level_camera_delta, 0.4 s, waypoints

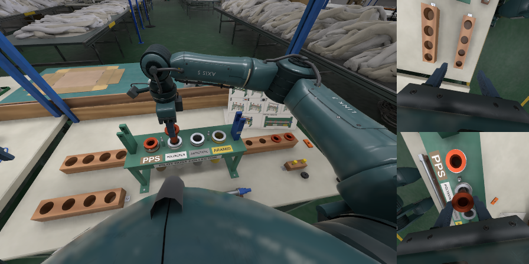R -91 325 310, 0 100 0, -16 0 99, 48. L -472 285 132, 0 100 1, 16 1 -99, 70. Base. Head -10 48. Camera 616, 0 75 67, 100 0 0

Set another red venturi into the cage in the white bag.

R501537500500500500494 L500500500
